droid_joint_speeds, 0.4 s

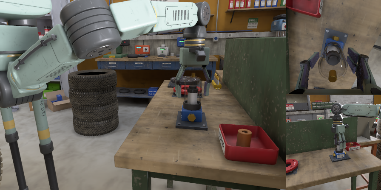R joints 11 114 -86 84 -67 96 137, 680 309 986, 0 0 -100, -89 -46 0, 82. Torso joints 615. Camera 826 -339 1157, -44 86 -27, 89 45 -2

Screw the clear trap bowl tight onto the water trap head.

[-0.06, 0.16, 0.09, -0.24, 0.12, 0.20, -0.09, 0.32, 0.000]
